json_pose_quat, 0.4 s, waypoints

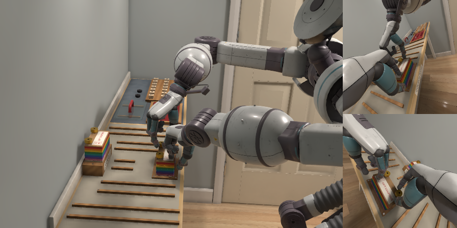R 694 139 80, -1 4 -100, 82 57 1, 15, tips 19 33 153, 28 81 155, 9 55 87. L 641 251 68, 13 -26 -96, -56 78 -29, 17, tips 22 -32 153, 23 -84 155, 9 -54 93. Base. Camera 616 1489 681, 3 -94 -35, -100 -5 4
{"right": {"position": [0.694, 0.139, 0.080], "rotation": [0.012, -0.464, -0.886, -0.014], "gripper": 0.015, "thumb": [0.019, 0.033, 0.153], "index": [0.028, 0.081, 0.155], "middle": [0.009, 0.055, 0.087]}, "left": {"position": [0.641, 0.251, 0.068], "rotation": [0.024, -0.301, 0.942, -0.144], "gripper": 0.017, "thumb": [0.022, -0.032, 0.153], "index": [0.023, -0.084, 0.155], "middle": [0.009, -0.054, 0.093]}, "base": [0.000, 0.000, 0.000]}

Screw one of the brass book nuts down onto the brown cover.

{"right": {"position": [0.695, 0.139, 0.080], "gripper": 0.000, "thumb": [0.010, 0.048, 0.153], "index": [0.038, 0.067, 0.153]}, "left": {"position": [0.641, 0.251, 0.065], "rotation": [0.023, -0.302, 0.943, -0.139], "gripper": 0.016, "index": [0.023, -0.082, 0.155], "middle": [0.008, -0.054, 0.093]}}
